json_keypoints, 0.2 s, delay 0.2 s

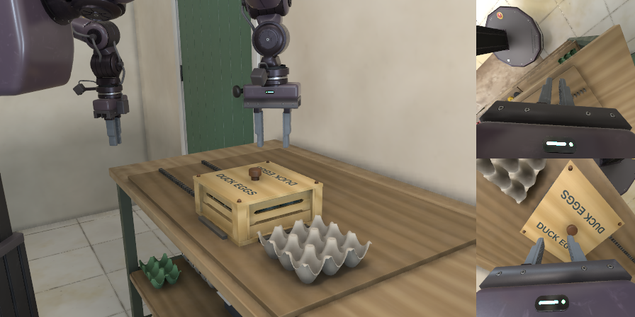R 185 -506 192, 1 -1 -100, 8 100 0, 44. L 396 -40 136, 0 0 -100, 100 -4 0, 13. Base. Camera -712 -608 416, 94 19 -28, 19 -98 -3
{"right": {"points": [184.8, -504.9, 311.9, 182.8, -537.3, 192.0, 188.2, -473.8, 191.7]}, "left": {"points": [395.8, -40.3, 256.0, 412.4, -40.7, 136.0, 379.5, -39.3, 136.0]}, "base": [0.0, 0.0, 0.000]}

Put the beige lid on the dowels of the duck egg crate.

{"right": {"points": [174.2, -588.3, 327.7, 171.7, -620.3, 207.8, 177.1, -556.7, 207.7]}, "left": {"points": [396.5, -41.8, 255.8, 413.0, -42.1, 135.8, 380.1, -40.8, 135.8]}, "base": [0.0, 0.0, 0.001]}
